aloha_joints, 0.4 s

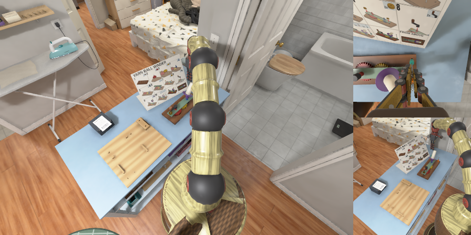R joints 44 51 16 49 0 64 -49, 602 -545 186, 0 1 -100, 8 -100 -1, 3. Torso joints 347. Base. Camera 32 134 967, 41 -38 -83, -68 -73 0
[0.765, 0.882, 0.280, 0.859, 0.007, 1.123, -0.853, 0.02, 0.347, 0.000, 0.000, 0.000]

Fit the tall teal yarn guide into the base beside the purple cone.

[0.760, 0.876, 0.286, 0.867, -0.003, 1.108, -0.844, 0.00, 0.347, 0.000, 0.000, 0.000]
